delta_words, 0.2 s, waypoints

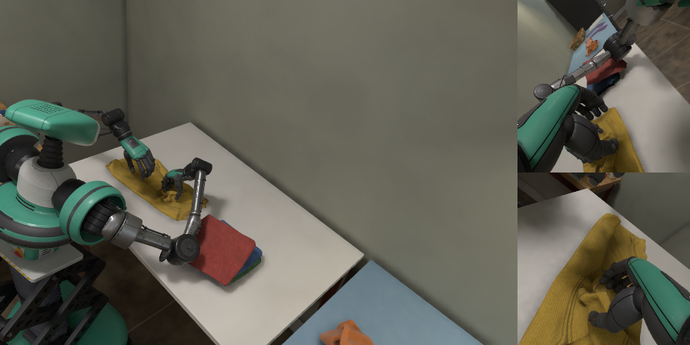R -152 1157 1257, -9 99 -7, -79 -3 62, 47, tips 15 16 125, 21 78 125, 4 78 125, -13 78 122, -27 80 109. L -272 1027 1201, 19 98 -5, -78 18 60, 47, tips 15 -16 125, 21 -78 125, 4 -78 125, -13 -78 122, -28 -80 109. Base. Camera 1197, 11 61 78, 98 -18 0

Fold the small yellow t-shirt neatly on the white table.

R left 1 up 3 away 1 tipaway 0 close 1t500500500i500500500m500500500r500500500l500500500 Lt500501500i500499500m500500501r500500500l500500500 B500500500
